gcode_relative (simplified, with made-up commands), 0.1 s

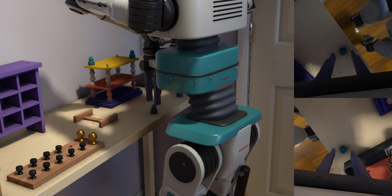R 335 -289 55, 0 0 -100, 86 -50 0, 51. L 283 -51 55, 0 0 -100, -94 34 0, 52. Base. Camera -673 1049 510, 64 -71 -29, -75 -66 -4

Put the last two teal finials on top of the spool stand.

T1 G91 G1 X0.2 Y0.0 Z-8.9
T2 G91 G1 X-0.4 Y-0.5 Z-9.3
